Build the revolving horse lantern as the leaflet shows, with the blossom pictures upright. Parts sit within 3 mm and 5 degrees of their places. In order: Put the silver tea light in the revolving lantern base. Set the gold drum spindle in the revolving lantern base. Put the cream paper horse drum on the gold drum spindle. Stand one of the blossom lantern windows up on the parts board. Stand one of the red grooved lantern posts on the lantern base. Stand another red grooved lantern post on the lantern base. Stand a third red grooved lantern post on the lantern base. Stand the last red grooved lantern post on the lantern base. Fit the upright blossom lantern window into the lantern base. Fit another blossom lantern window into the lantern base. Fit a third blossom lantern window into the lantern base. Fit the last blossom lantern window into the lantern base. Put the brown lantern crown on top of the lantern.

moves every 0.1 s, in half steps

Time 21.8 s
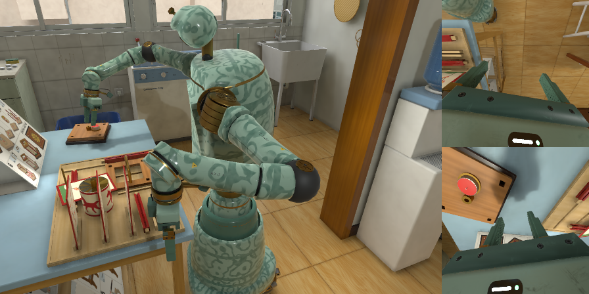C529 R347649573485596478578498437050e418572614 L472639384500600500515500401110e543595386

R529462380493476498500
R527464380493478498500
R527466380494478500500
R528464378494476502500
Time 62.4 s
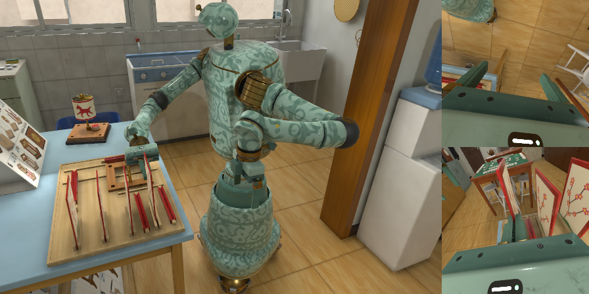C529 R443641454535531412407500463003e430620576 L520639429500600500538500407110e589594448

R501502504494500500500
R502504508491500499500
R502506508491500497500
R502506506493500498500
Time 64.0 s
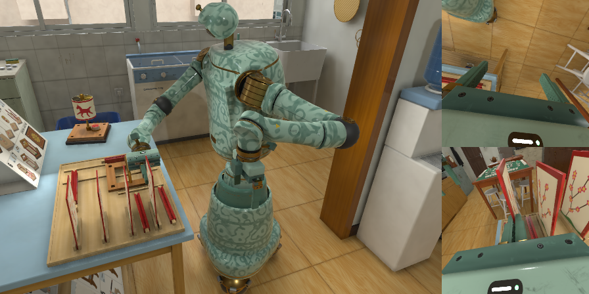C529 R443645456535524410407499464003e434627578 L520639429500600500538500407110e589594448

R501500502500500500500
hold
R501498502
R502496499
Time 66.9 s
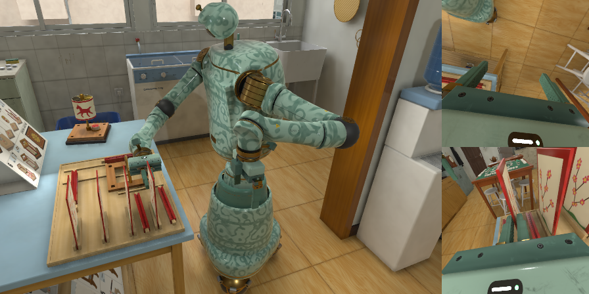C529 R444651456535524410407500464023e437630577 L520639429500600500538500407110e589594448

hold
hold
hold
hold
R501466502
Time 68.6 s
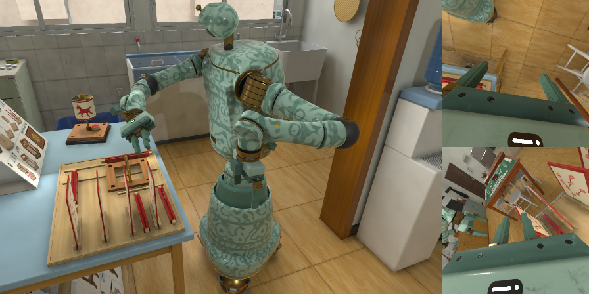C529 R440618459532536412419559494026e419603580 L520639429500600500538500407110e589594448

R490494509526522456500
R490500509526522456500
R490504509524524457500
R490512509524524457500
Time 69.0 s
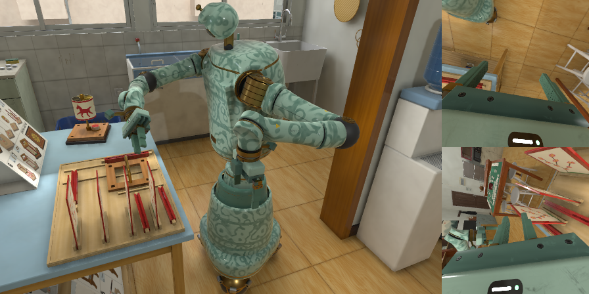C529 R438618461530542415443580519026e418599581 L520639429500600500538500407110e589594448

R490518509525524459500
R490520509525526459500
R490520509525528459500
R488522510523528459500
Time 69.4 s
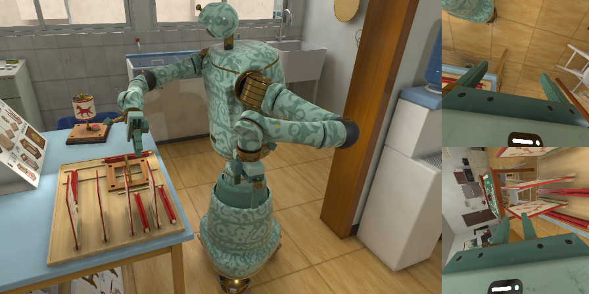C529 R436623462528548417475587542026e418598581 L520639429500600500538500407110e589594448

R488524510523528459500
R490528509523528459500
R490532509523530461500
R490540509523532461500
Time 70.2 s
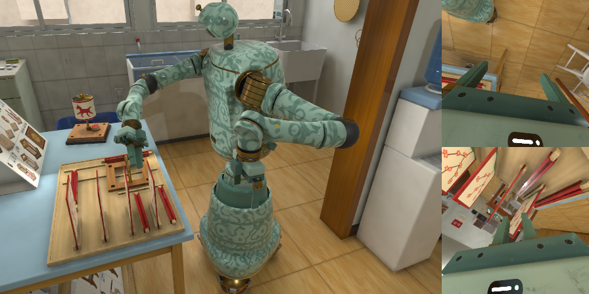C529 R431639466524560424546563563026e418602581 L520639429500600500538500407110e589594448

R491546511520534464500
R489544512520536464500
R488546510520536464500
R490544509520538464500
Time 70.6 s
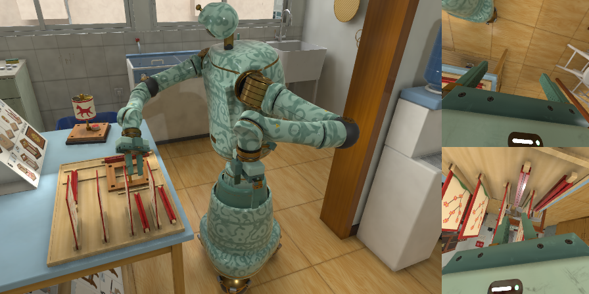C529 R429649468521565427575537555026e420605581 L520639429500600500538500407110e589594448

R490546509519538467500
R492544509516532470500
R494540508513526475500
R497528505508516485500
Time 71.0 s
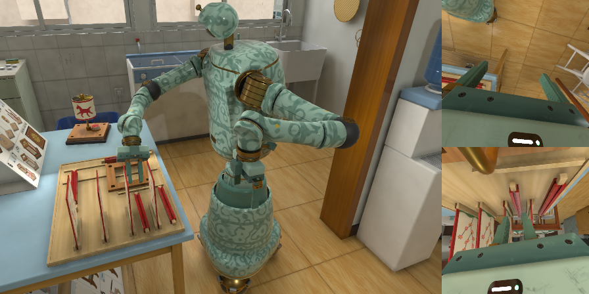C529 R427658469519569430591515540026e422609580 L520639429500600500538500407110e589594448

R499514503
R500506500
R500502500
hold
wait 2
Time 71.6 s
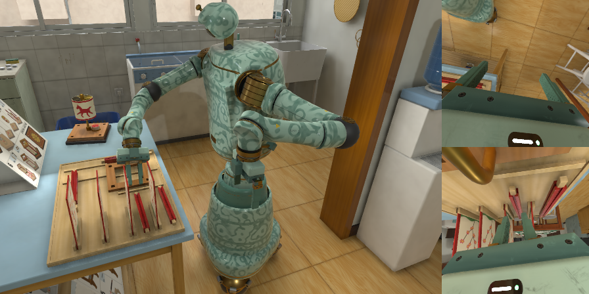C529 R427659469519569431591514539026e422610580 L520639429500600500538500407110e589594448

R500522500
R502546499501502502500
R502548499
R502536499
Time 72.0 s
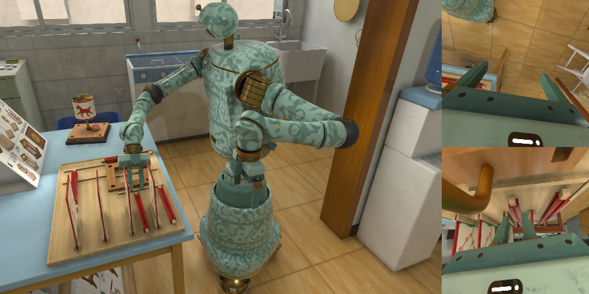C529 R427666469518570431591514538026e424614579 L520639429500600500538500407110e589594448

R500526500500500500500
R501522502
hold
hold
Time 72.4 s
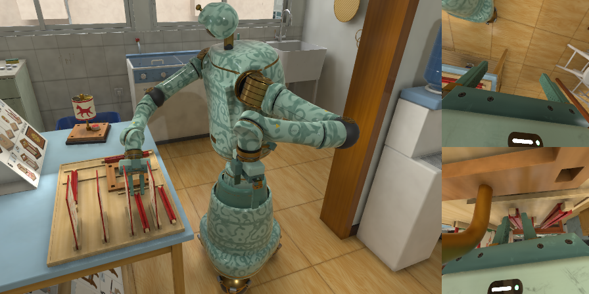C529 R427671469518570431591514538026e426616578 L520639429500600500538500407110e589594448

R500500500
hold
hold
R500498500500500500474
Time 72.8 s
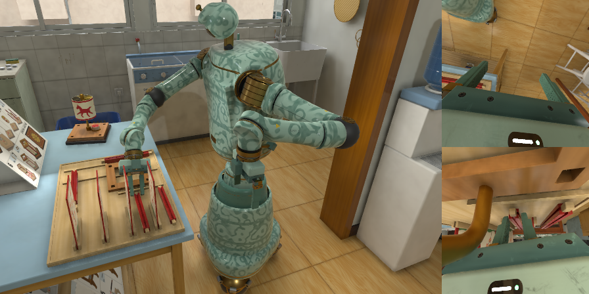C529 R427671469518570431591514538026e426616578 L520639429500600500538500407110e589594448

hold
hold
hold
hold
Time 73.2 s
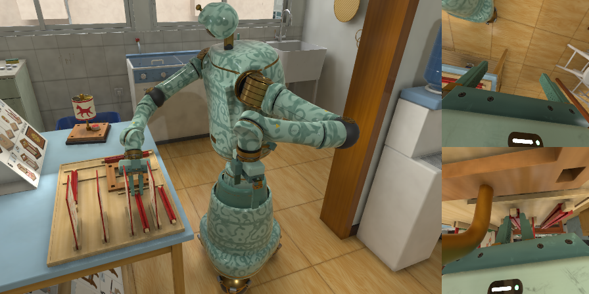C529 R427671469518570431591514538019e426616578 L520639429500600500538500407110e589594448

hold
R501484502
R501466502
R500444500
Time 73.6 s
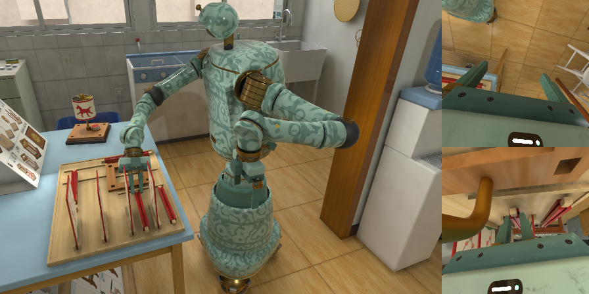C529 R427668469518570431591514538019e425614579 L520639429500600500538500407110e589594448

R500428500
R500406500
R500388500
R500378500e476426503
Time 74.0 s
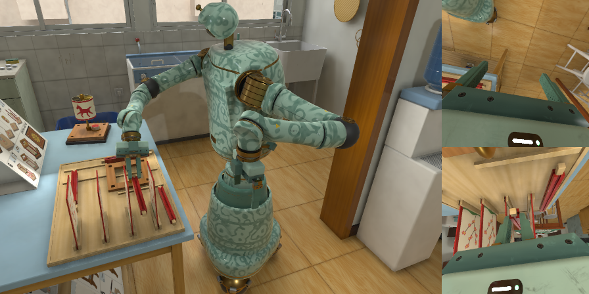C529 R427649469518570431591514538019e420604580 L520639429500600500538500407110e589594448

R502374499e480424502
R498372501e484424501
R492378509501498502500
R469396533502496514500
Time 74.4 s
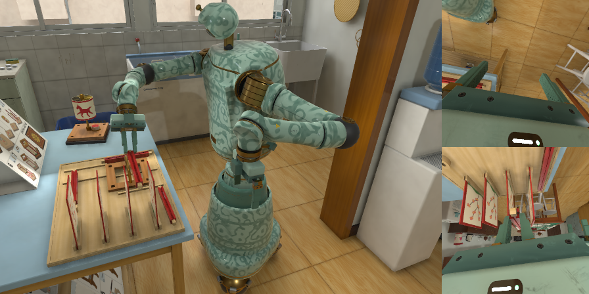C529 R426623470518570431591515539019e416588581 L520639429500600500538500407110e589595448

R445416559506490525500
R428434577510488532500
R422444584511486534500
R417458589513484536500
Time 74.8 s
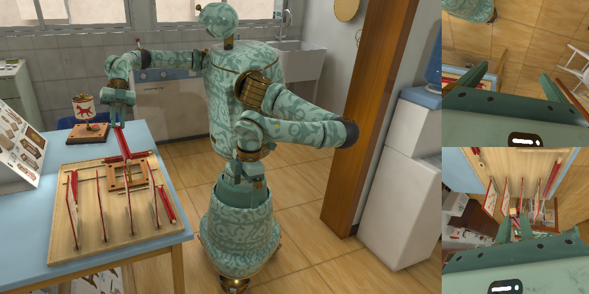C529 R413608484507577436583531547019e412574592 L520639429500600500538500407110e589595448

R414472592516484537500
R411486596517484539500
R411496596517482539500
R409500598518482538500
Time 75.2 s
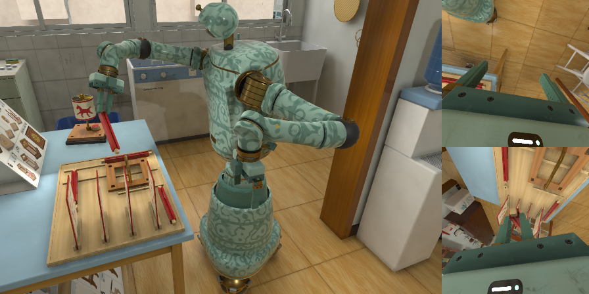C529 R394604503492583445565546560019e411567606 L520639429500600500538500407110e589595448

R409502598520482538500
R411504597522482537500
R411506597522482535500
R411508597522482535500
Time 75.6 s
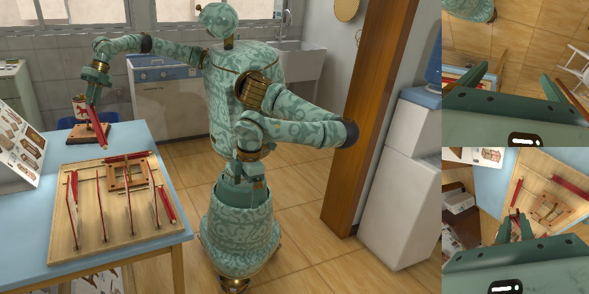C529 R375605523476586455543551575019e411563617 L520639429500600500538500407110e589595448

R409510598524482534500
R411510597525482534500
R411512596527482533500e508496537
R411514596527482533500e506498534
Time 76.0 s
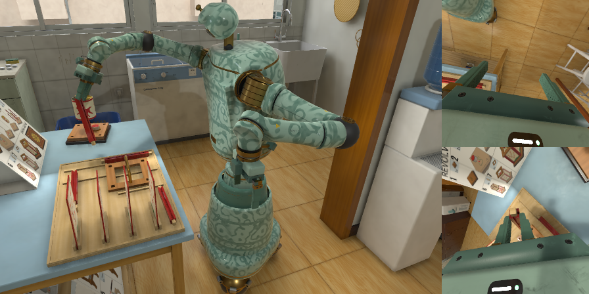C529 R356607543461585466520544588019e413563627 L520639429500600500538500407110e589595448

R413514595527482531500e506504532
R413516597529484531500e505508530
R415516596528484529500e504512526
R415518594530484528500e502516520
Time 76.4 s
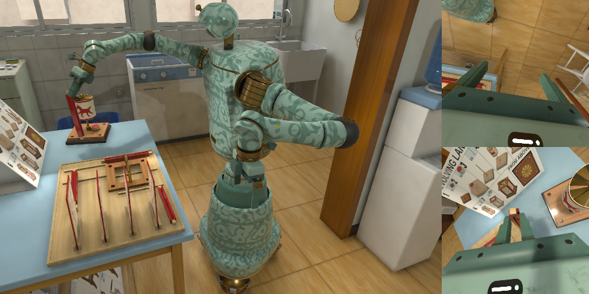C529 R338610563446581477500528596019e414564633 L520639429500600500538500407110e589595448

R415518594530484528500e501516516
R425516582527486525500
R436514571524488522500
R452510553519492515500
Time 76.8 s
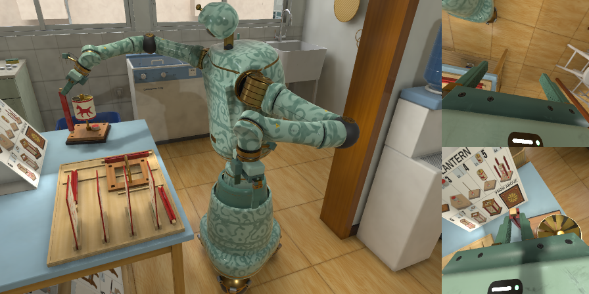C529 R322614580434574485486507599019e414568635 L520639429500600500538500407110e589594448

R466508538514494510500
R483512518506498506500
R494516506
R500514500501500502500
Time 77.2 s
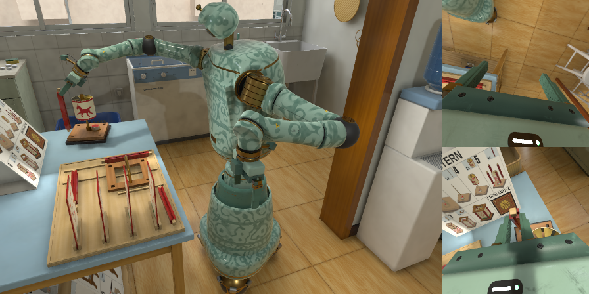C529 R317617585431571488484500599019e413570635 L520639429500600500538500407110e589594448

R502508499
R502504499
hold
hold
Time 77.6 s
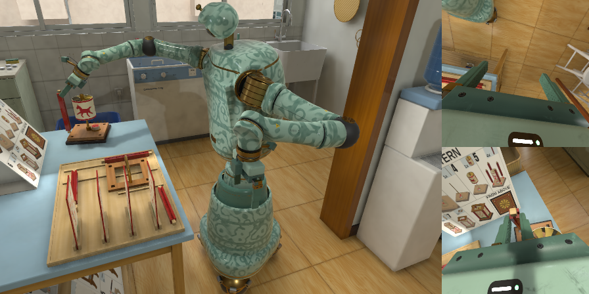C529 R317618585430571488483500599019e413571635 L520639429500600500538500407110e589594448

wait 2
R502498499
R505498496
R509500495
R509500495
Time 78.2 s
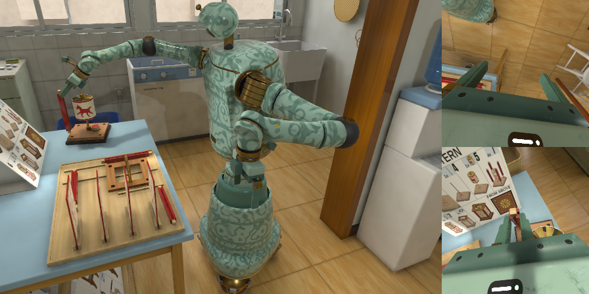C529 R318618585430571488484500599019e413570636 L520639429500600500538500407110e589594448

R508500493
R508500493
R508500493
R508500493
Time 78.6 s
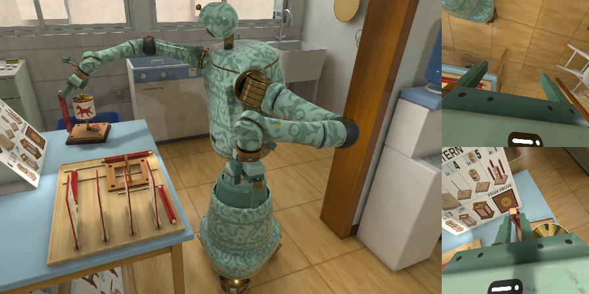C529 R319618583430571488483500599019e414570636 L520639429500600500538500407110e589594448

R506500494
R507500496
R507504496
R506506498
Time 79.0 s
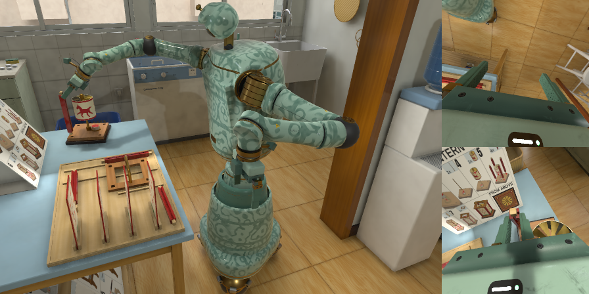C529 R320619582430571488483500599019e414570636 L520639429500600500538500407110e589594448

R502510499
R500510500
R500510500
R501508502
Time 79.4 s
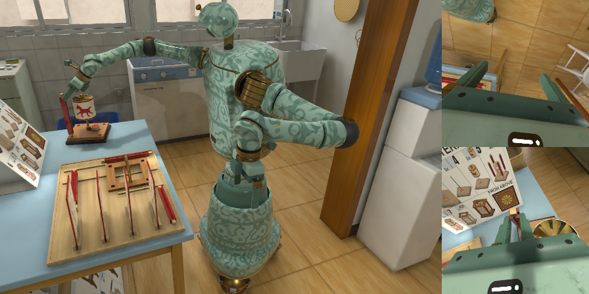C529 R321621582430571488484500599019e413571636 L520639429500600500538500407110e589594448

R501508502
R500510500
R500514500
R500500500500500500500
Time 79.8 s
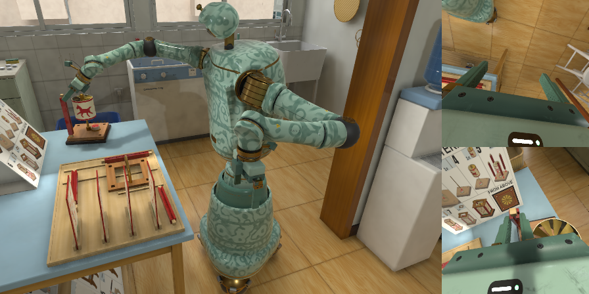C529 R321622582429570488483500599019e413572636 L520639429500600500538500407110e589594448

hold
hold
hold
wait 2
R501500502499500498500
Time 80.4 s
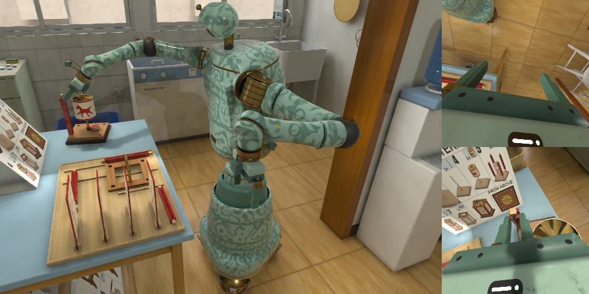C529 R321622582430570488483500599019e413572636 L520639429500600500538500407110e589594448

hold
R501496502
hold
R501496504
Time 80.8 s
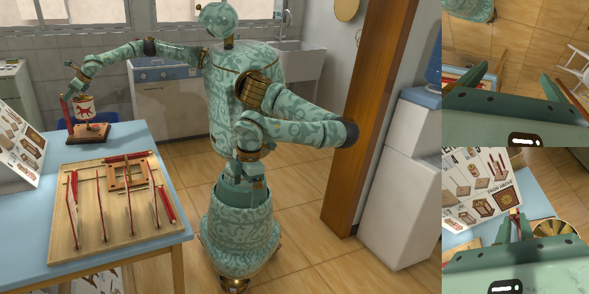C529 R321622582430571488483500599019e413571636 L520639429500600500538500407110e589594448

hold
R501500504
R503504501
R502508499
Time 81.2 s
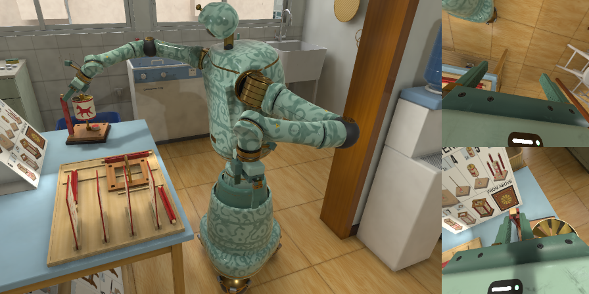C529 R321622583430571488483500599019e414572637 L520639429500600500538500407110e589594448

R500510500
R500514500
R500518500
R500500500
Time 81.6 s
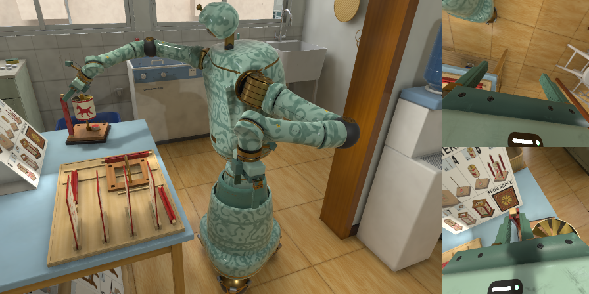C529 R321622582429570488483500599019e414572637 L520639429500600500538500407110e589594448

hold
hold
hold
hold
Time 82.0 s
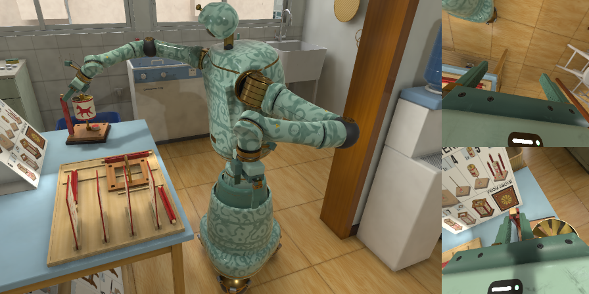C529 R321622582430570488483500599019e413572637 L520639429500600500538500407110e589594448

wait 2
R501498502
R501496502
R498496501
R496498501
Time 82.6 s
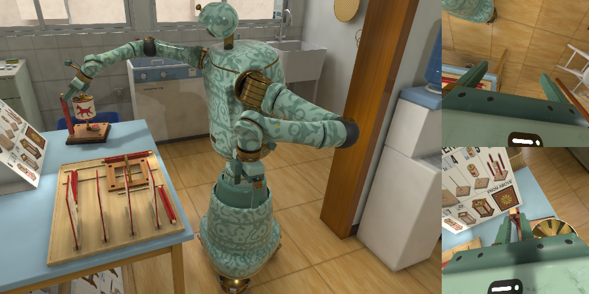C529 R320622583430571488483500599019e414572637 L520639429500600500538500407110e589594448

hold
R500502500
R500506500
R500508500
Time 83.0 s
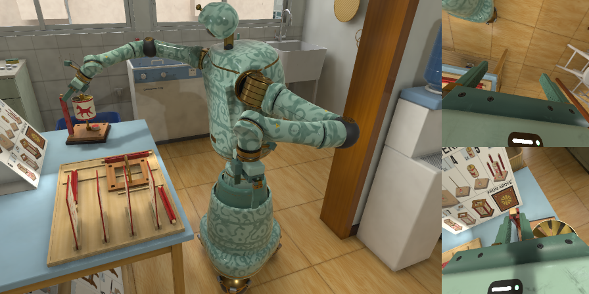C529 R320622583430571488483500599019e413572636 L520639429500600500538500407110e589594448

R500512500
R503510501
R503508501502500499500
R503508501
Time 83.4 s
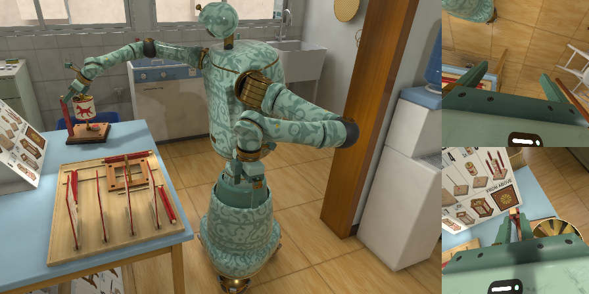C529 R320624583430571488483500599019e413573636 L520639429500600500538500407110e589594448

R501508502
R501506502
hold
hold
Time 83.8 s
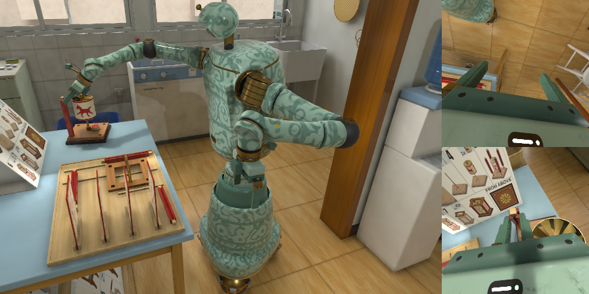C529 R320625583430571488483500599019e413574636 L520639429500600500538500407110e589594448

hold
R500504500500500500510
R500504500500500500508
R500500500
